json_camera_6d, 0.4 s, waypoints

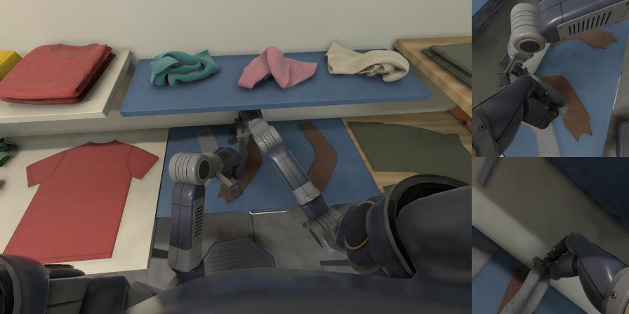R 26 -156 722, -15 1 99, -23 -97 -3, 0, tips 14 44 123, 22 49 125, 5 53 126, -12 47 122, -27 49 109. L -12 53 592, 3 49 87, -59 71 -38, 0, tips 16 -30 123, 21 -45 124, 4 -42 123, -13 -47 122, -27 -49 109. Base. Head -10 58. Camera 1463, 0 -53 -85
{"right": {"position": [0.026, -0.156, 0.722], "rotation": [-0.962, 0.231, -0.147, -0.230, -0.973, -0.025], "gripper": 0.000, "thumb": [0.014, 0.044, 0.123], "index": [0.022, 0.049, 0.125], "middle": [0.005, 0.053, 0.126], "ring": [-0.012, 0.047, 0.122], "little": [-0.027, 0.049, 0.109]}, "left": {"position": [-0.012, 0.053, 0.592], "rotation": [0.810, 0.498, -0.309, -0.585, 0.714, -0.385], "gripper": 0.000, "thumb": [0.016, -0.030, 0.123], "index": [0.021, -0.045, 0.124], "middle": [0.004, -0.042, 0.123], "ring": [-0.013, -0.047, 0.122], "little": [-0.027, -0.049, 0.109]}, "base": [0.000, 0.000, 0.000], "head": [-0.173, 1.014]}

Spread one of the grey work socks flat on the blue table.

{"right": {"position": [-0.029, -0.152, 0.720], "rotation": [-0.962, 0.229, -0.149, -0.229, -0.973, -0.017], "gripper": 0.000, "thumb": [0.020, 0.078, 0.102], "index": [0.018, 0.027, 0.113], "middle": [0.005, 0.040, 0.120], "ring": [-0.012, 0.048, 0.122], "little": [-0.027, 0.049, 0.109]}, "left": {"position": [-0.067, 0.056, 0.591], "rotation": [0.811, 0.497, -0.309, -0.585, 0.712, -0.388], "gripper": 0.000, "thumb": [0.019, -0.064, 0.108], "index": [0.018, -0.027, 0.113], "middle": [0.005, -0.036, 0.120], "ring": [-0.013, -0.048, 0.122], "little": [-0.027, -0.049, 0.109]}, "base": [0.000, 0.000, 0.000], "head": [-0.172, 1.014]}
